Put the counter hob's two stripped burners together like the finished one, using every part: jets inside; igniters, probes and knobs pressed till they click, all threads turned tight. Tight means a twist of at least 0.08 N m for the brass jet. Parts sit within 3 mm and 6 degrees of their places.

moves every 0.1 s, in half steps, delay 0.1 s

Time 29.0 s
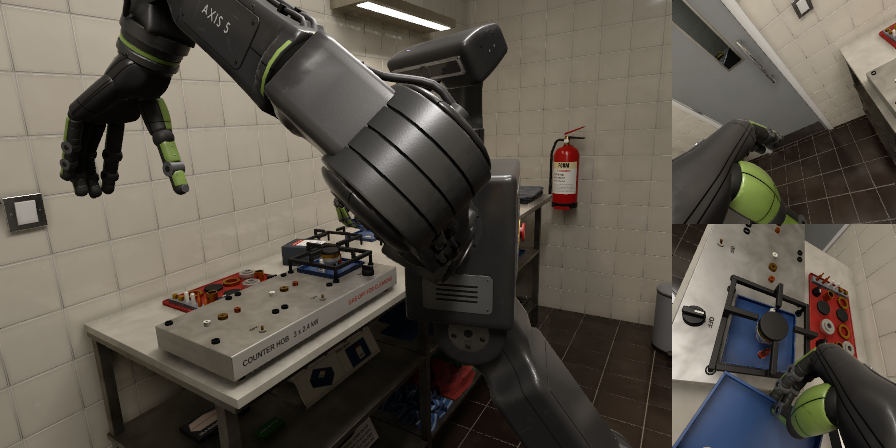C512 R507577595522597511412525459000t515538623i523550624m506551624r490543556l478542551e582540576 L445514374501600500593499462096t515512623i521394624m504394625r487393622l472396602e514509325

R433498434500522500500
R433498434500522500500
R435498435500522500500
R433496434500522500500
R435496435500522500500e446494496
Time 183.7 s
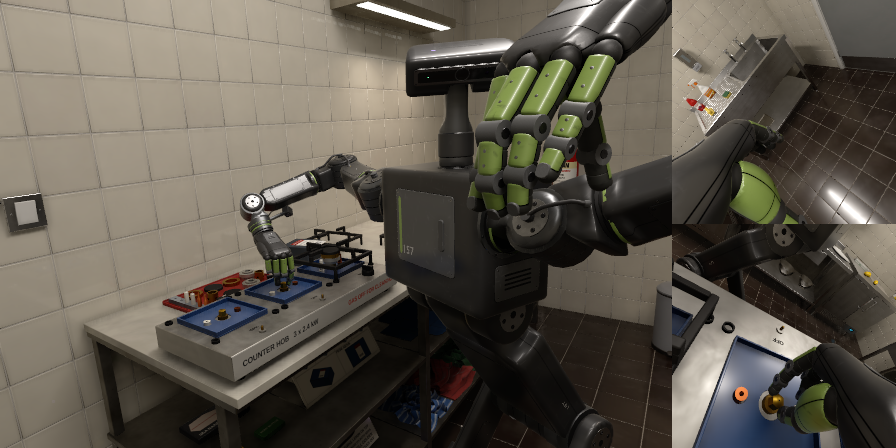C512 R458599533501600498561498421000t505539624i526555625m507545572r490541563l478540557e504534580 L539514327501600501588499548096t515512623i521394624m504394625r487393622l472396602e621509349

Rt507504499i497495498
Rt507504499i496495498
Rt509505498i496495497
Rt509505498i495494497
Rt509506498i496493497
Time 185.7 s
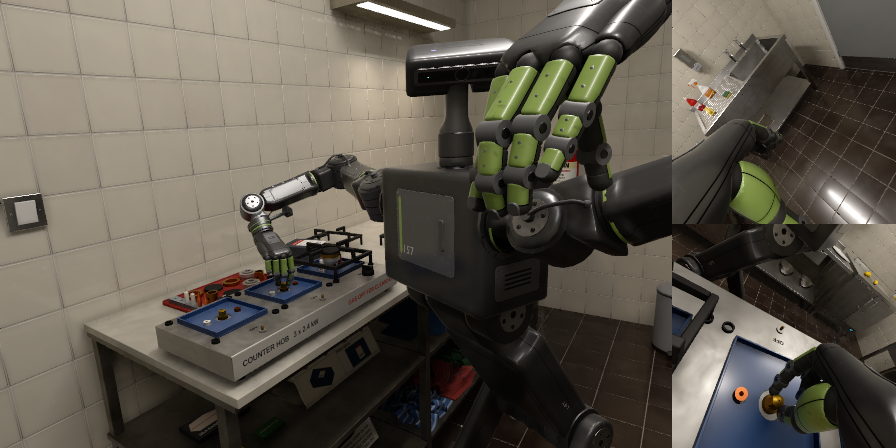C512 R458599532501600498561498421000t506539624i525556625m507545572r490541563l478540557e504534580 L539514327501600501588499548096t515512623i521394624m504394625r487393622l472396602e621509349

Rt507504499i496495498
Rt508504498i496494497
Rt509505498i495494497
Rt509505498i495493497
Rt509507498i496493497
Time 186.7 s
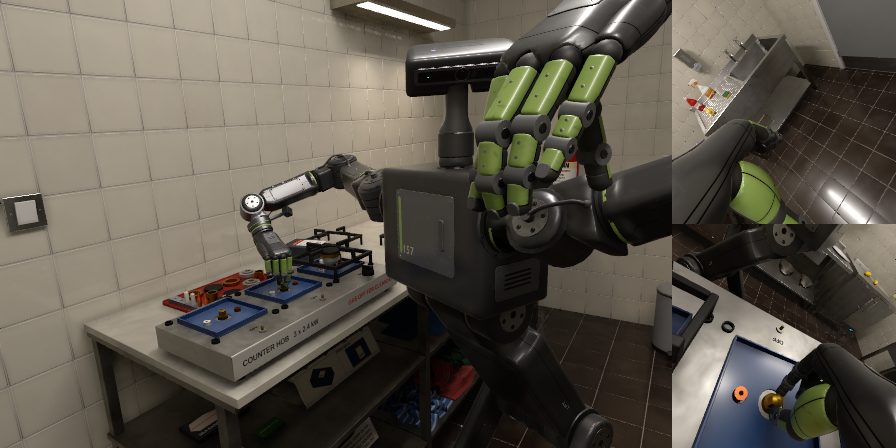C512 R458599532501600498561498421005t516532625i516561626m507545572r490541563l478540557e504534580 L539514327501600501588499548096t515512623i521394624m504394625r487393622l472396602e621509349

Rt496497500i504502500
Rt490501500i509499500
Rt487504500i512496500
Rt490507499i509494499
Rt497507499i503493499
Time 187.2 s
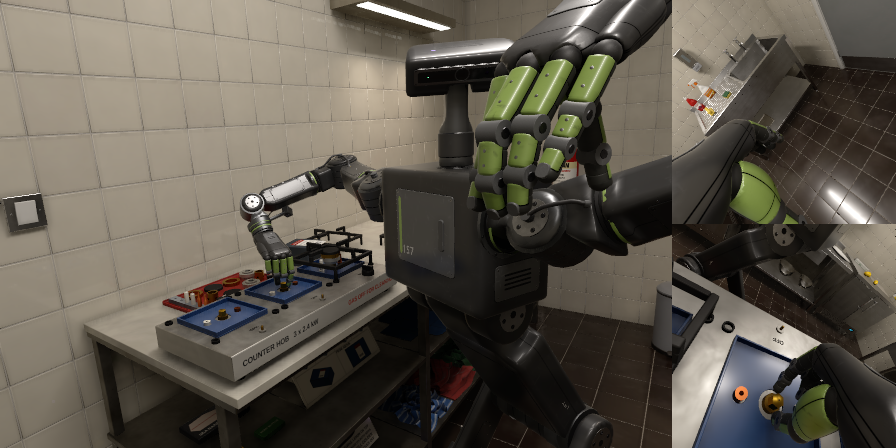C512 R458599532501600498561498421006t505531625i526561626m507545572r490541563l478540557e504534580 L539514327501600501588499548096t515512623i521394624m504394625r487393622l472396602e621509349

Rt504508499i498492498
Rt507509499i495491498
Rt507505500i495494499
Rt506504500
Rt507504500i496495498
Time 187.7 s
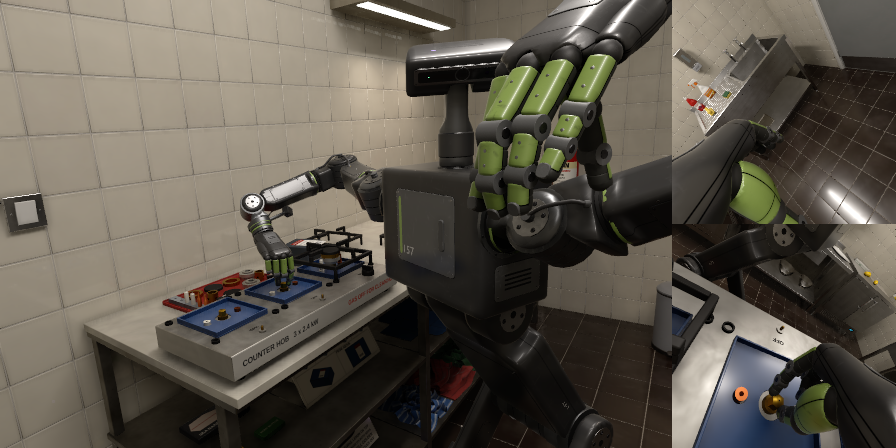C512 R458599533501600498561498421000t506538624i525556626m507545572r490541563l478540557e504534580 L539514327501600501588499547096t515512623i521394624m504394625r487393622l472396602e621509349

Rt507504499
Rt509505498i496494497
Rt509505498i495494497
Rt509506498i495493497
Rt508507497
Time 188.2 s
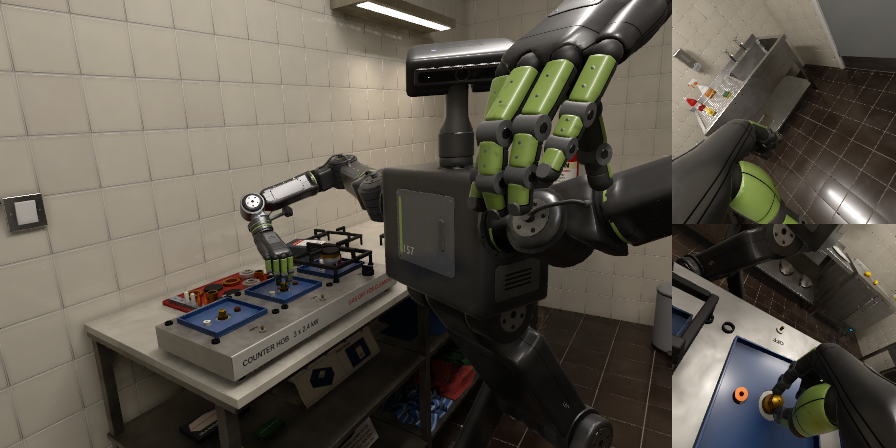C512 R458599532501600498561498421002t510535625i520559626m507545572r490541563l478540557e504534580 L539514327501600501588499548096t515512623i521394624m504394625r487393622l472396602e621509349

Rt507508497
Rt504500500i499500500
Rt503497500i499503500
Rt502496500i499504500
R500500500t498497499i501503499
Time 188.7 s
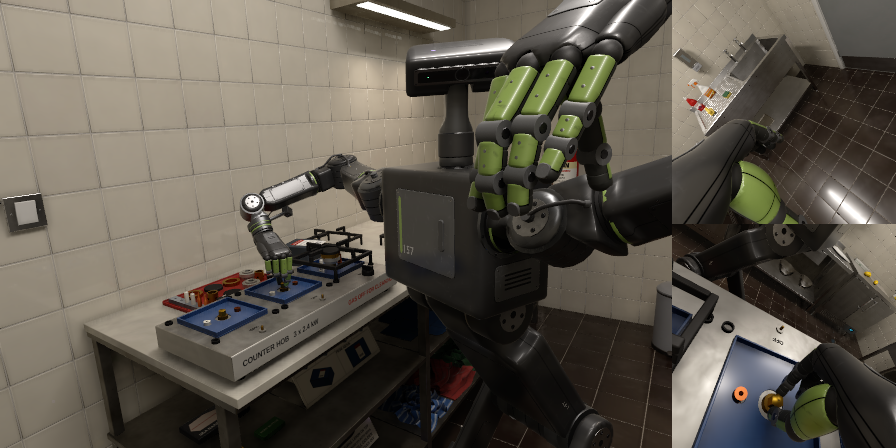C512 R458599532501600498561498421007t517531625i516562626m507545572r490541563l478540557e504534580 L539514327501600501588499548096t515512623i521394624m504394625r487393622l472396602e621509349

Rt492499500i507501500
Rt488503500i511497500
Rt488506500i511495500
Rt494507500i506494500
Rt501508500i500493499
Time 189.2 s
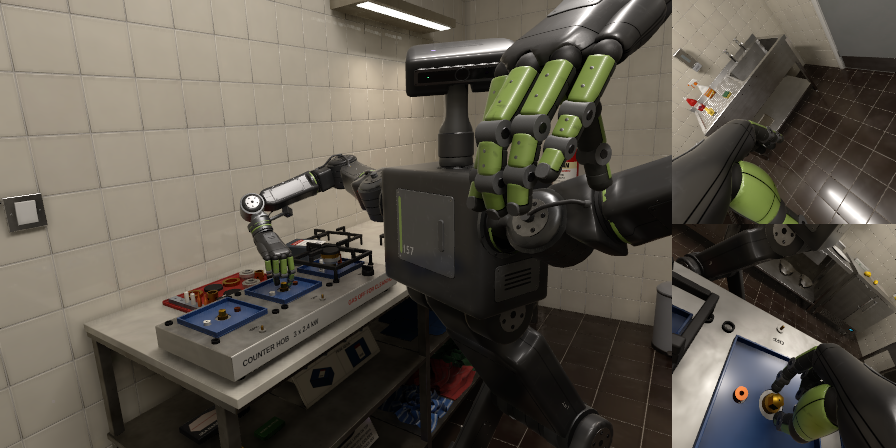C512 R458600532501600498561498421004t504533624i528560625m507545572r490541563l478540557e504534580 L539514327501600501588499548096t515512623i521394624m504394625r487393622l472396602e621509349

Rt506509499i495491498
Rt507508499i495491498
Rt507504499i496494498
hold
Rt508504499i496495497
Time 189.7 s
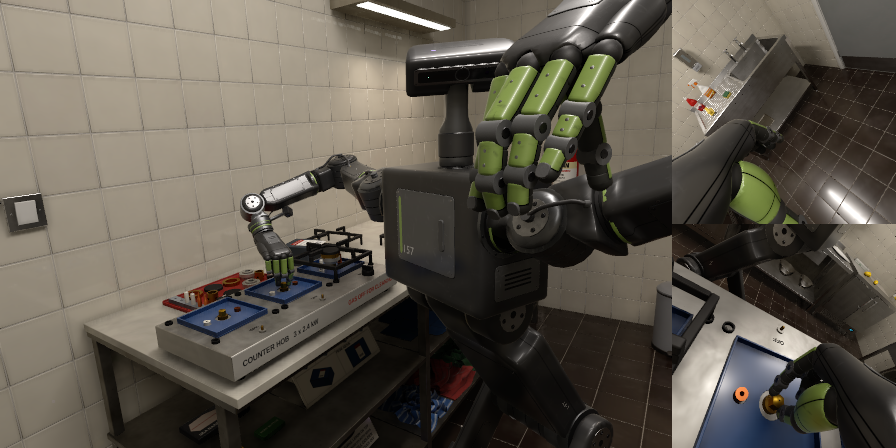C512 R458599533501600498561498421000t506538624i525556626m507545572r490541563l478540557e504534580 L539514327501600501588499548096t515512623i521394624m504394625r487393622l472396602e621509349

Ri495495497
Rt509505498i495494497
Rt509506498i495493498
Rt509507497i496492497
Ri498492497
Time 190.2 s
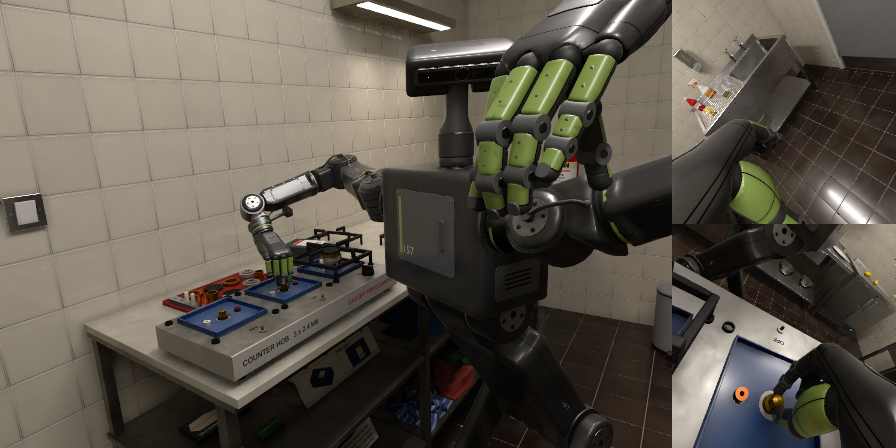C512 R458600532501600498561498421003t512534625i518559626m507545572r490541563l478540557e504534580 L539514327501600501588499548096t515512623i521394624m504394625r487393622l472396602e621509349

Rt506509497
Rt502498500i499502500
Rt502495500i499505500
Rt500496500i500504500
Rt495498500i505502500
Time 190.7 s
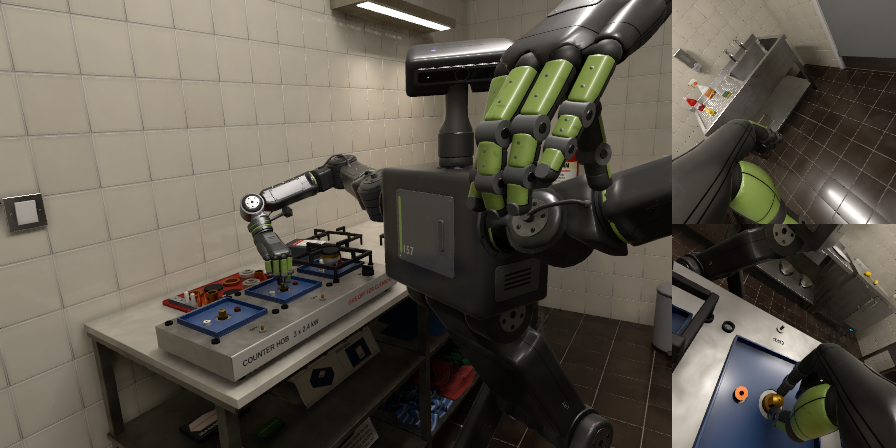C512 R458600532501600498561498421008t516530624i515563625m507545572r490541563l478540557e504534580 L539514327501600501588499548096t515512623i521394624m504394625r487393622l472396602e621509349

Rt489502500i509498500
Rt487505500i511495500
Rt491507500i508494500
Rt498508500i502493499
Rt505509499i497492498
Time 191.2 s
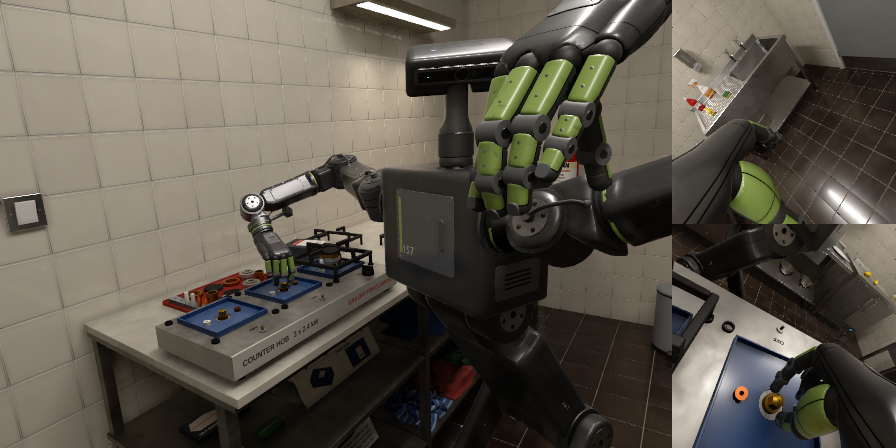C512 R458600532501600498561498421002t502534625i528559626m507545572r490541563l478540557e504534580 L539514327501600501588499548096t515512623i521394624m504394625r487393622l472396602e621509349

Rt508509499i495491498
Rt507504499i496494498
Rt507503499
Rt508503499i497495498
Rt508504499i496494498
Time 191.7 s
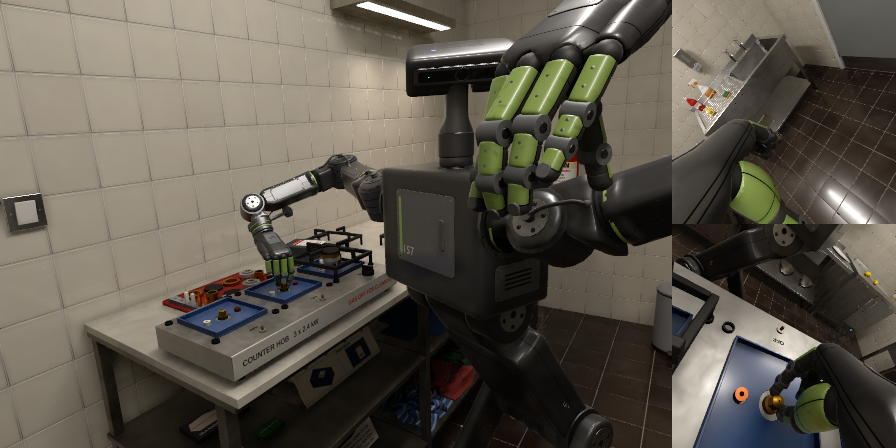C512 R458600532501600498561498421000t506538624i525556625m507545572r490541563l478540557e504534580 L539514327501600501588499548096t515512623i521394624m504394625r487393622l472396602e621509349

Rt508505498i495494497
Rt509505498i495494497
Rt509507498i496493497
Rt508508498
Rt507508498i499492498
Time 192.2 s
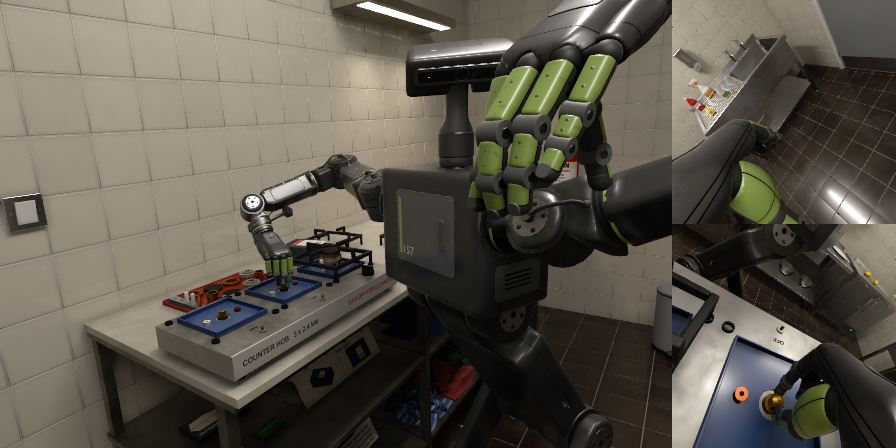C512 R458600532501600498561498421003t512534625i518559626m507545572r490541563l478540557e504534580 L539514327501600501588499548096t515512623i521394624m504394625r487393622l472396602e621509349

Rt504499500i498501500
Rt503496500i498504500
Rt502496499
Rt497497499i503503499
Rt491500500i508500500
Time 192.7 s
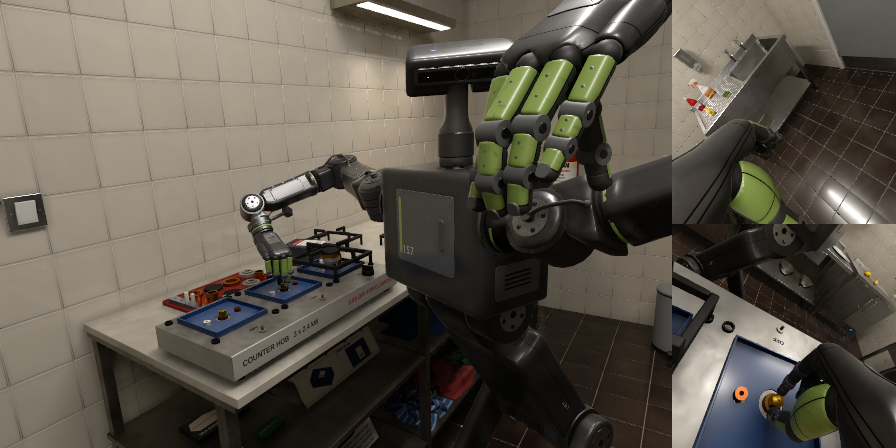C512 R458600532501600498561498421009t517530624i515563626m507545572r490541563l478540557e504534580 L539514327501600501588499548096t515512623i521394624m504394625r487393622l472396602e621509349

Rt487504500i511496500
Rt489506500i510494500
Rt495507500i504493499
Rt503508500i499492499
Rt507509499i495491498
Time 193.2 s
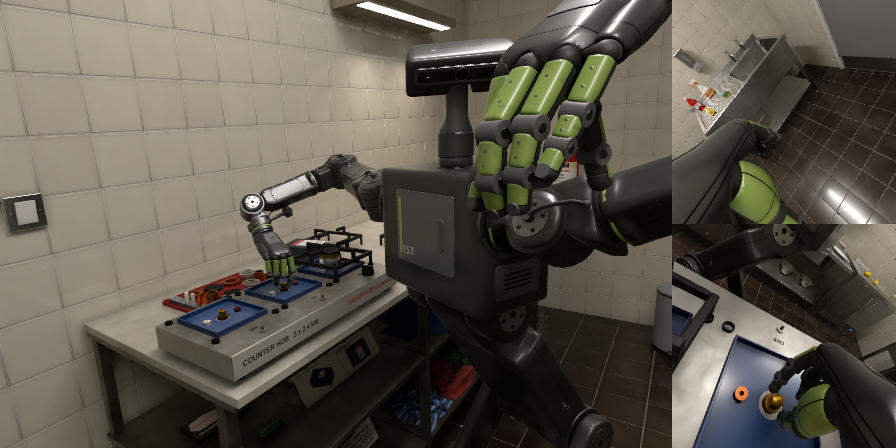C512 R458600532501600498561498421002t503534624i528558625m507545572r490541563l478540557e504534580 L539514327501600501588499548096t515512623i521394624m504394625r487393622l472396602e621509349

Rt508506499
Ri496494498
Rt507504500i497495498
Rt507504499i496495497
Rt508504498i495494497
